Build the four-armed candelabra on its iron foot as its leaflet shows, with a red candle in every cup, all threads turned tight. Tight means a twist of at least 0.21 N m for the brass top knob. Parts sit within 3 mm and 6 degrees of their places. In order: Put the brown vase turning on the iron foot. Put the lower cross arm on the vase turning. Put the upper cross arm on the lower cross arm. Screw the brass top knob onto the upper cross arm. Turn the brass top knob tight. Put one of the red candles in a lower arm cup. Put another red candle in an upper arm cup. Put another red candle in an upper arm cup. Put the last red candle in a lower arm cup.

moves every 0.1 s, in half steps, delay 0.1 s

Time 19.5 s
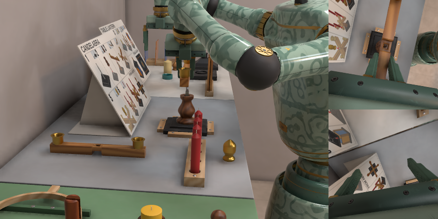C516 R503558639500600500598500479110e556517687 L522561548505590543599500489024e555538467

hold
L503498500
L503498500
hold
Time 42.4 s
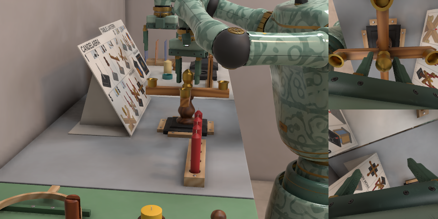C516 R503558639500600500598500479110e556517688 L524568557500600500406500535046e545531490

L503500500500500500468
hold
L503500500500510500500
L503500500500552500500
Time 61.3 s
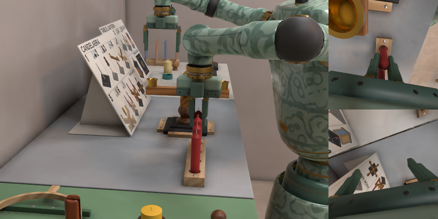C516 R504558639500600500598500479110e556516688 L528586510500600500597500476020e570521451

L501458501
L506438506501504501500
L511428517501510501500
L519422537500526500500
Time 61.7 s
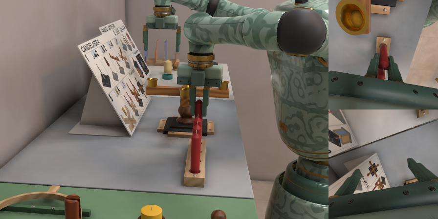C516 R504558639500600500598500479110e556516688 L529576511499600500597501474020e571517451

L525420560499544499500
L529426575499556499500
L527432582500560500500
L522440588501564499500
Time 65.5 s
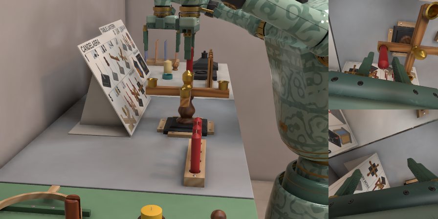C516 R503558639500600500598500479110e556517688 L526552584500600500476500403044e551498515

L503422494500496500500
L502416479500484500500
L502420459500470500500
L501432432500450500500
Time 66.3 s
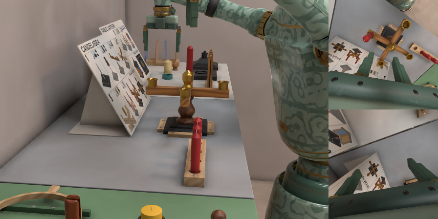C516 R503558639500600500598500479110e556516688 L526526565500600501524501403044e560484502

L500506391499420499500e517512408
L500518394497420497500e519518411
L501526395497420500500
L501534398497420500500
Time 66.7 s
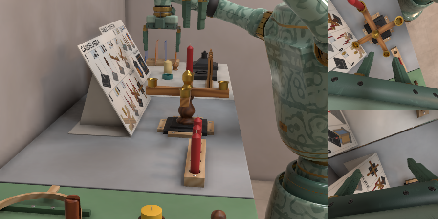C516 R503558639500600500598500479110e556517688 L526526543500600501573500432044e564486482

L500542400499420499500
L501550404499420499500
L501556407499420499500
L502560414499422499500
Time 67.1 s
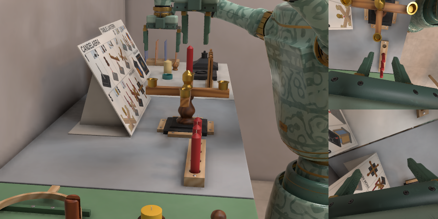C516 R503558639500600500598500479110e556517688 L526535522500600500599500484044e570492465

L501568418499420499500
L501578426497422500500
L499582436497424500500
L501588446499434499500
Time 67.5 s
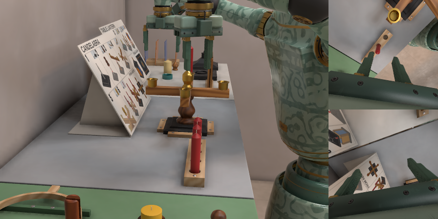C516 R503558639500600500598500479110e556517688 L526549505500600500592499540044e576503452

L500588460499450499500
L502576476499470501500
L502554490499488501500
L501528496
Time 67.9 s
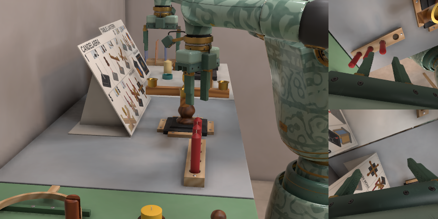C516 R503558639500600500598500479110e556517688 L526567496501600500571499571044e578514446

L501510499500500500500
hold
hold
L506518500
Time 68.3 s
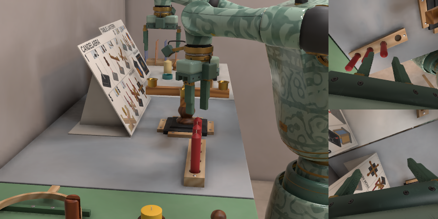C516 R503558639500600500598500479110e556517688 L526571496501600500570500572044e578516445

L508540500501500501500
L507554499
L503554500
L501544501
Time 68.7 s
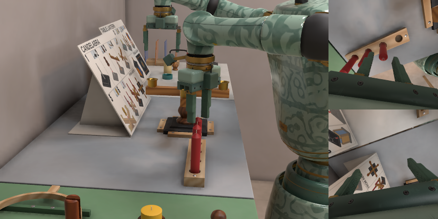C516 R504558639500600500598500479110e556517688 L527578495500600500570500572044e579519444

L500534500499500501460
L501518499499500501460
L503506500500500500460
hold
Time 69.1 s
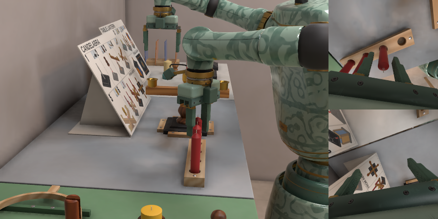C516 R503558639500600500598500479110e556517688 L527586495500600500570500572044e578523444

L500498500500500500468
hold
L500494500
L501476501
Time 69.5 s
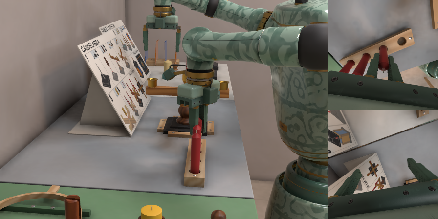C516 R503558639500600500598500479110e556517688 L527586495500600500570500572020e578523444

L501454501500498500500
L499426504500492500500
L496408510500480500500
L490398524500458500500
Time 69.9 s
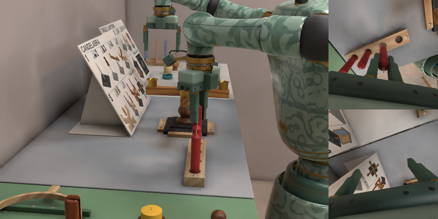C516 R503558639500600500598500479110e556517688 L527574496500600500567500575020e579519444

L484402538500436500500
L477412556500422500500
L469422569499418499500
L465434579499418499500
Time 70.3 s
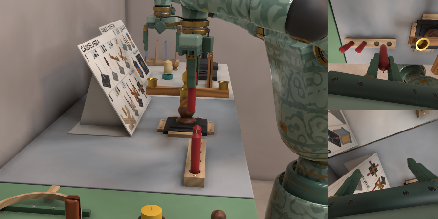C516 R504558639500600500598500479110e556517688 L523555505500600500525500597020e574510451

L461444586500416500500
L459456590499416501500
L458464591499418501500
L458470597499418501500
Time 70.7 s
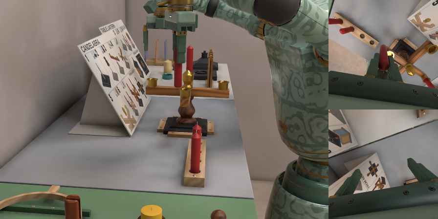C516 R503558639500600501598500479110e556517687 L514544523501600500465501594020e562504467

L456478598500418503500
L454484598500416503500
L455492597501418501500
L456502593501428501500
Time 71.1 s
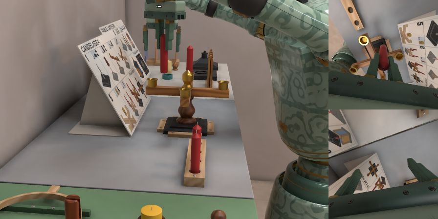C516 R503558639500600501598500479110e556517687 L505540544500600499418501558020e552501488

L459512587500442503500
L470524563499464501500
L483528537500484503500
L493520513
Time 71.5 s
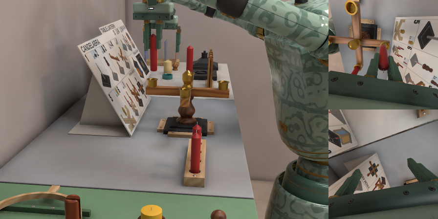C516 R503558639500600500598500479110e556517687 L497543560501600499403501525020e548504510

hold
L500500497500500500500
hold
hold
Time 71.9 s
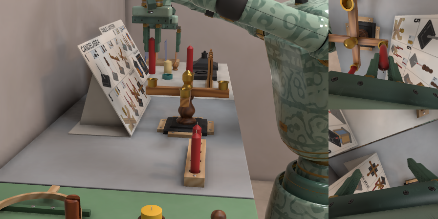C516 R504558639500600500598500479110e556517688 L497545560500600500403500524020e548506511

hold
L501498501
L501504501
L503514500
L503524497
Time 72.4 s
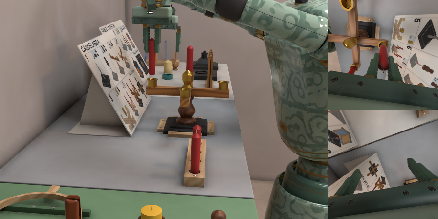C516 R504558639500600500598500479110e556517688 L497546561500600500403500524020e548506511

L503528500
L501528501
L503528500
L501520499
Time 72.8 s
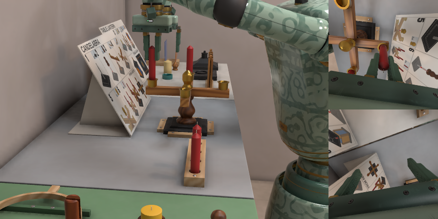C516 R503558639500600500598500479110e556517688 L497552561500600500403500524020e547509509

hold
hold
L503500500
hold
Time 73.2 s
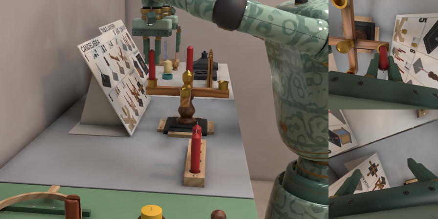C516 R503558639500600500598500479110e556517688 L497554560500600500403500524020e546511508

hold
L500498500500500500524
hold
hold
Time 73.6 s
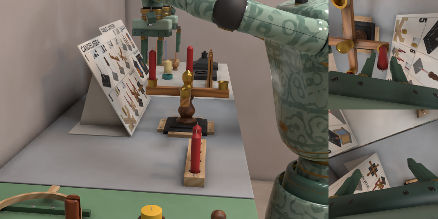C516 R503558639500600500598500479110e556517688 L497554560500600500403500524044e546511508

hold
L503486500
L503466500
L501442499
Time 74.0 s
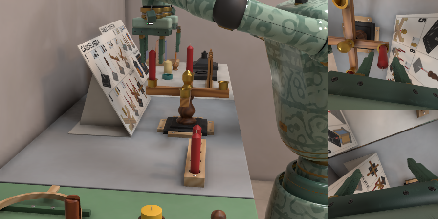C516 R503558639500600500598500479110e556517688 L497552560500600500403500524044e546511508

L503424497
L507424485
L513438468
L519458442500498500500
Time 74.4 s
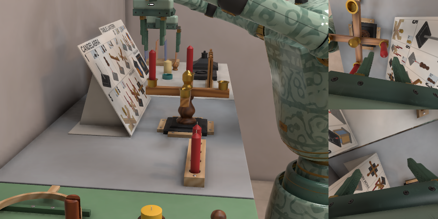C516 R504558639500600500598500479110e556517688 L498538558500600500403500524044e549502511

L529478418500496500500
L535500401500494500500
L537516394
L537530394500496497500
